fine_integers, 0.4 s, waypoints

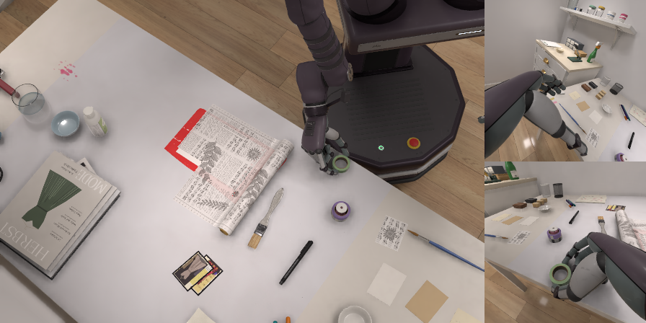R 483 -307 767, 39 49 -78, 78 -63 -1, 28, tips 15 9 139, 15 70 140, 7 35 77, -9 32 68, -22 32 61. L 603 16 1022, 34 -73 -58, -91 -42 -1, 114, tips 15 24 137, 21 -109 141, 4 -109 141, -13 -110 136, -28 -111 118. Camera 1136 -549 2209, -44 -1 -90, 12 99 -7
48320,-30718,76670,-24541,-11654,-8624,2781,1519,942,13943,1484,6952,14005,657,3493,7716,-884,3237,6782,-2227,3173,6078,60274,1629,102151,20462,-13148,10550,11420,1503,2438,13741,2106,-10926,14062,399,-10931,14050,-1255,-10998,13595,-2805,-11108,11815

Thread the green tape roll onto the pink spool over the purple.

48852,-30835,80051,-24832,-11137,-8855,2512,1522,1167,13945,1486,6814,14001,657,3493,7616,-884,3237,6682,-2227,3173,5978,60280,1616,102148,20449,-13156,10559,11420,1503,2438,13741,2106,-10926,14062,399,-10931,14050,-1255,-10998,13595,-2805,-11108,11814
